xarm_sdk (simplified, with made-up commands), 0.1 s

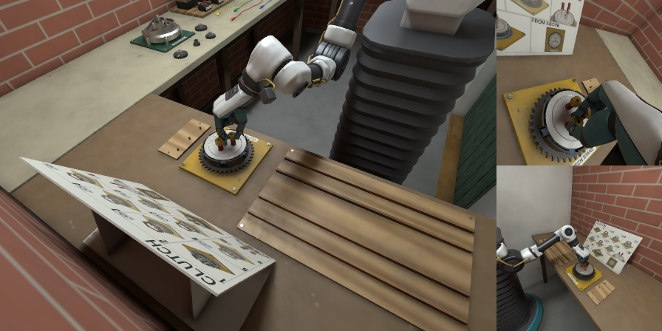R 521 -346 88, 2 0 -100, 59 -80 1, 3, tips 20 34 124, 16 61 125, 6 45 63, -10 43 56, -22 42 51. Base. Camera 917 -18 558, -53 -38 -76, -52 85 -6
arm.set_servo_cartesian([520.5, -345.6, 88.0, 179.5, -0.8, 36.5])
arm.set_gripper_position(31)
arm.move_thumb(19.5, 34.3, 123.7)
arm.move_index(16.2, 60.6, 124.8)
arm.move_middle(6.4, 45.0, 62.7)
arm.move_ring(-10.0, 43.1, 56.0)
arm.move_little(-21.8, 41.9, 51.0)
base.move(0.0, 0.0, 0.0)

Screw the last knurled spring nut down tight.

arm.set_servo_cartesian([517.7, -346.2, 88.1, 179.8, 0.2, 31.5])
arm.set_gripper_position(0)
arm.move_thumb(17.5, 38.4, 122.7)
arm.move_index(16.2, 55.6, 123.8)
arm.move_middle(6.4, 45.1, 62.7)
arm.move_ring(-10.1, 43.3, 55.9)
arm.move_little(-21.3, 41.5, 51.4)
base.move(0.2, 0.0, 0.0)
